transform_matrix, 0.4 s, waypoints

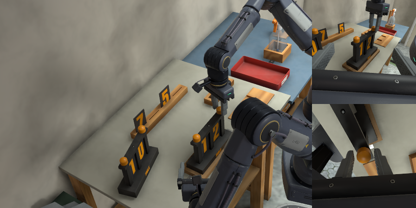R 417 0 169, 0 0 -100, 83 -56 0, 37. L 373 334 240, 29 -95 -12, -96 -29 0, 110. Base. Camera 56 1143 1259, 36 -67 -65, -92 -37 -13
right matrix: 0.562 0.827 -0.003 0.417 0.827 -0.562 -0.003 0.000 -0.004 -0.001 -1.000 0.169; gripper: 0.037
left matrix: 0.033 -0.956 0.292 0.373 -0.117 -0.293 -0.949 0.334 0.993 -0.003 -0.121 0.240; gripper: 0.110
base: 0.000 0.000 0.000

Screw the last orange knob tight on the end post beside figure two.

right matrix: 0.562 0.827 0.002 0.417 0.827 -0.562 0.002 -0.001 0.003 0.001 -1.000 0.169; gripper: 0.019
left matrix: 0.033 -0.956 0.292 0.373 -0.116 -0.293 -0.949 0.334 0.993 -0.003 -0.121 0.240
